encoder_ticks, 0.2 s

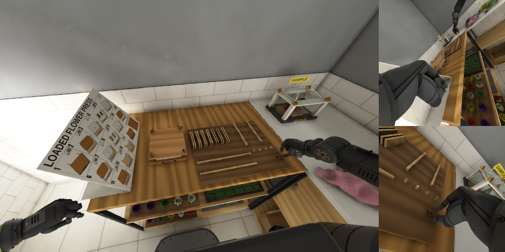R joints 101 108 -124 111 60 -36 30, 378 -514 875, 0 0 -100, 98 -20 0, 6, tips 12 26 104, 13 52 106, 5 37 62, -8 34 55, -18 33 50. L joints 85 118 -120 127 146 -41 -100, 266 318 908, 20 -34 -92, -46 80 -39, 0, tips 17 -37 68, 15 -40 104, 5 -37 63, -9 -34 56, -19 -33 51. Torso joints 725. Base. Head -10 46. Camera 130 -14 1397, 69 -12 -72, -17 -99 0
3202,3272,641,3311,2726,1642,2386,6,12,26,104,13,52,106,5,37,62,-8,34,55,-18,33,50,3019,3392,678,3491,3704,1587,908,0,17,-37,68,15,-40,104,5,-37,63,-9,-34,56,-19,-33,51,725,0,0,2048,1937,2568

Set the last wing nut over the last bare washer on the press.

3200,3268,639,3303,2733,1649,2377,5,12,27,104,13,52,105,5,37,62,-8,34,55,-18,33,50,3019,3392,678,3491,3704,1587,908,1,17,-37,68,15,-40,105,5,-37,63,-9,-34,56,-19,-33,51,725,0,0,2048,1937,2568
